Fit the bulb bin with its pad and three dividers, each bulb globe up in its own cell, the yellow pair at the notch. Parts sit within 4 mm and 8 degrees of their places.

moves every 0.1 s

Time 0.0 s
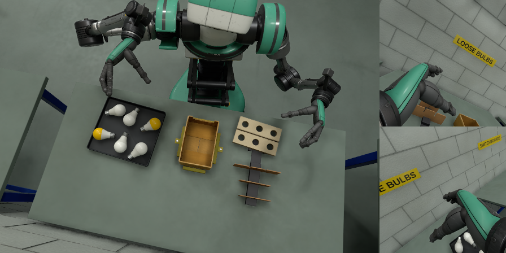C573 R453668334531542415413477457096t515488623i521606624m504606625r487607622l472604602e400709411 L584704313409519463471536589096t515512623i521394624m504394625r487393622l472396602e615778396

hold
R500498501 L500498501
R500494502e501497498 L500494501e503494503
R500488502e501493498 L500488501e504487506
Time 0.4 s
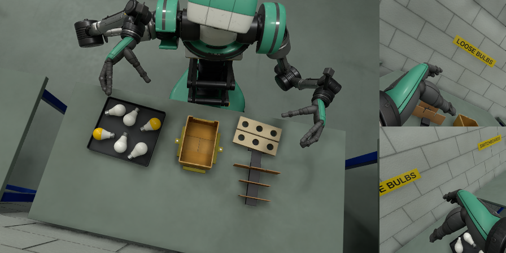C573 R453666334531542415413477457096t515488623i521606624m504606625r487607622l472604602e400709410 L584702313409519463471536589096t515512623i521394624m504394625r487393622l472396602e615777396

R500483502499500500500e501487500 L500483502499500500500e503481508
R500480502e502483502 L500480502e502477508
R500477502e502481500 L500477501e503474507
R500474501e504479496 L501474501e504472505
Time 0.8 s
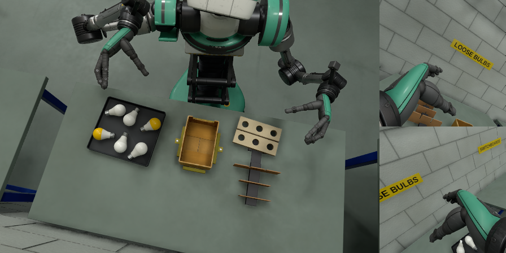C573 R453657335531541414413476457096t515488623i521606624m504606625r487607622l472604602e401702410 L583693314409519462471537588096t515512623i521394624m504394625r487393622l472396602e617767399

R501475500e504480495 L501475500e504473504
R500477500e503480499 L500477500e502474504
R500479500e502481502 L500479500e500476505
R500479500e502481502 L500479500e500476505
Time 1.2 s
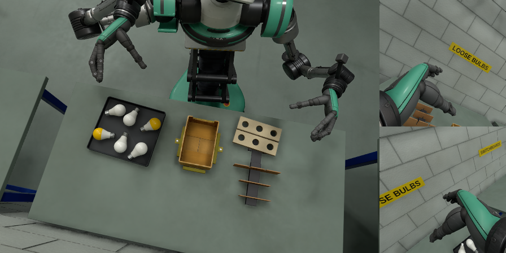C573 R453648335531541414413476457096t515488623i521606624m504606625r487607622l472604602e402694409 L584684314409519463471537588096t515512623i521394624m504394625r487393622l472396602e618756401

R500479500e502481501 L500479500e501476505
R500480500e502481502 L500480500e501477505
R500481499e502482503 L500482500e500478505
R500480499e502482501 L500480500e500477504
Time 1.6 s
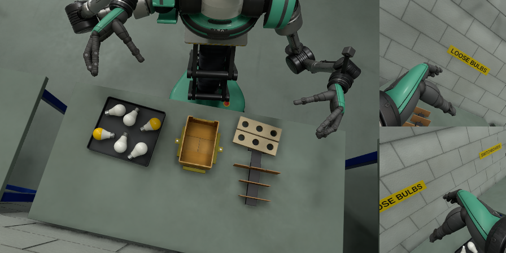C573 R453639335531541414413476457096t515488623i521606624m504606625r487607622l472604602e403686410 L584676314409519463471537588096t515512623i521394624m504394625r487393622l472396602e618746403

R500479500e502481501 L500479500e500477504
R500478500e503481500 L500479499e501476504
R500480500e502481501 L501480499e500477504
R500480500e502481500 L501479500e501477504
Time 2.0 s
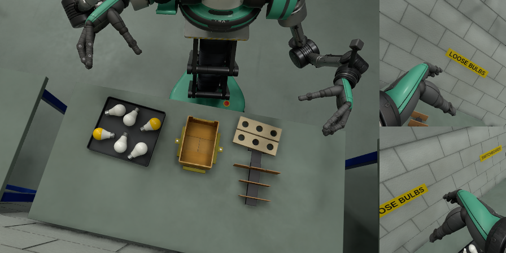C573 R453630335531541414413476457096t515488623i521606624m504606625r487607622l472604602e404677410 L584667314409519462471537588096t515512623i521394624m504394625r487393622l472396602e618736404

R500480499e502482500 L500480500e500478504
R500480499e503482499 L499480500e501477504
R500479499e503481499 L500480499e501477503
R500479500e503482499 L500479500e501477503
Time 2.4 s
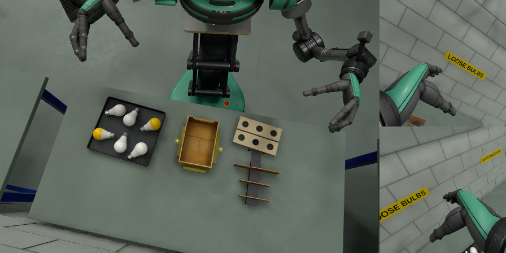C573 R453622335531541414413476457096t515488623i521606624m504606625r487607622l472604602e406670409 L584658314409519463471537588096t515512623i521394624m504394625r487393622l472396602e619726405

R500479500e503482498 L500479500e501477502
R500480499e503482498 L500480500e501477503
R500481499e503483498 L500481499e501477503
R500480499e503483497 L500480499e501477503
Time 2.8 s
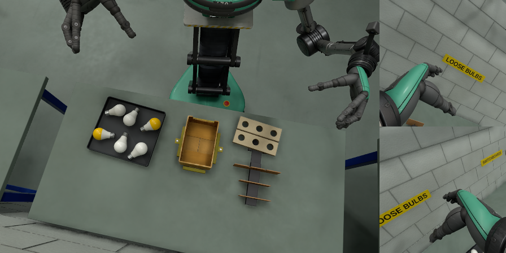C573 R453612335531541414413476457096t515488623i521606624m504606625r487607622l472604602e407662409 L583648313409519463471537588096t515512623i521394624m504394625r487393622l472396602e619717406

R500480500501500500500e504483496 L500480500501500500500e501477503
R500480500e504484496 L500480500e502477503
R500482499e503486497 L500482500e501478505
R500487499e503489499 L500487500e500481506
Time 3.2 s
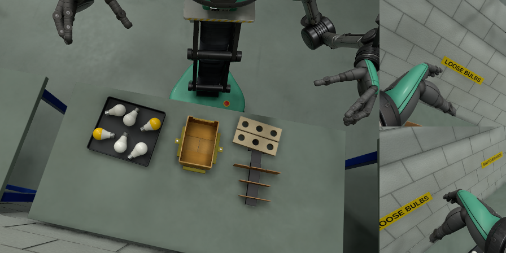C573 R453604334531542415413477457096t515488623i521606624m504606625r487607622l472604602e408656407 L583640313409519463471536589096t515512623i521394624m504394625r487393622l472396602e620707408

R500492499e504495497 L500491500e500487505
R500497500e504502494 L500497499e502495502
Re504504494 Le502499500
hold
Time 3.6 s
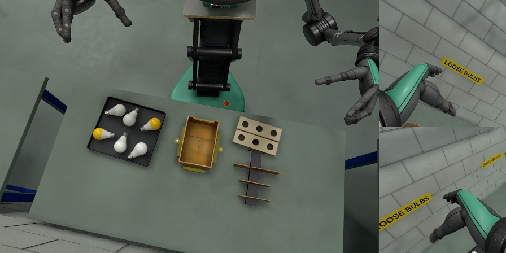C573 R453603334531542415413477457096t515488623i521606624m504606625r487607622l472604602e410655406 L583640313409519463471536589096t515512623i521394624m504394625r487393622l472396602e620704409

hold
hold
hold
B504498498
B511495492
